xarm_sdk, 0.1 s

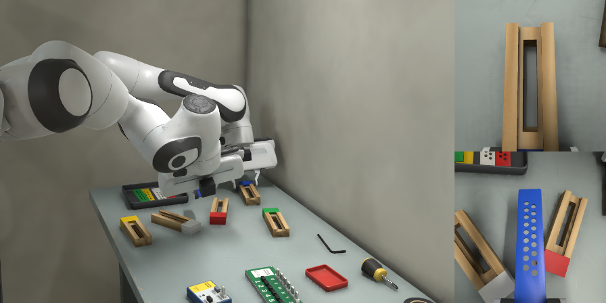R 633 196 97, 18 44 -88, 98 -8 16, 24. L 834 391 25, -2 -46 -89, -97 22 -9, 40. Camera 200 -1006 596, 36 88 -30, 93 -38 1
right.set_servo_cartesian([632.6, 195.5, 96.8, 169.7, -26.8, 90.2])
right.set_gripper_position(258)
left.set_servo_cartesian([833.9, 391.5, 25.2, -174.3, -27.1, -105.5])
left.set_gripper_position(422)

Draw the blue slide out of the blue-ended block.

right.set_servo_cartesian([631.9, 197.6, 97.6, 169.7, -26.8, 90.3])
right.set_gripper_position(3)
left.set_servo_cartesian([833.8, 390.6, 23.2, -174.3, -27.0, -105.6])
left.set_gripper_position(847)
